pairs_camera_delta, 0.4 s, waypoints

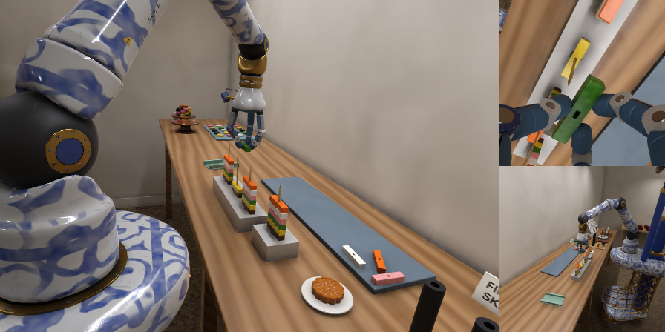R -8 -62 806, -8 95 30, 94 -3 34, 20, tips 0 -18 147, 16 9 146, -15 9 146. Base. Camera 383, 7 -95 -31

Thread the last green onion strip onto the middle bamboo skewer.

position x=-14 y=+1 z=+3 grip=-15 thumb thumb_x=+0 thumb_y=+4 thumb_z=-2 index index_x=-1 index_y=-3 index_z=-1 middle middle_x=+2 middle_y=-3 middle_z=-1 | base forward=+0 left=-1 turn_left=+0.0
